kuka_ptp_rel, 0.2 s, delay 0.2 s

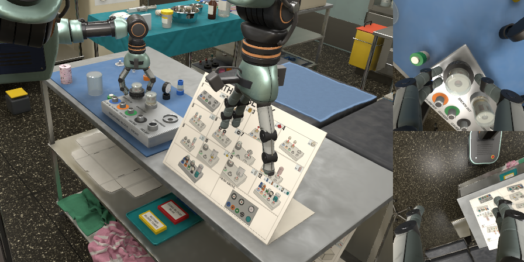R joints -14 129 120 119 -59 -63, 409 -384 364, 0 0 -100, 0 100 0, 126, tips 0 -75 146, 12 74 147, -12 74 147. L joints -2 41 98 41 -94 168, 406 443 80, -1 0 -100, 95 -30 -1, 60, tips 0 39 145, 12 -38 146, -12 -38 146. Torso joints 861. Base. Camera 99 -913 736, 32 80 -51, 94 -34 6

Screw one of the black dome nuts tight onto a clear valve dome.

L: GRIP(49.6)
L: SET_thumb({thumb_x 0.0, thumb_y -2.4, thumb_z 0.0})
L: SET_index({index_x 0.0, index_y 2.6, index_z 0.0})
L: SET_middle({middle_x 0.0, middle_y 2.5, middle_z 0.0})
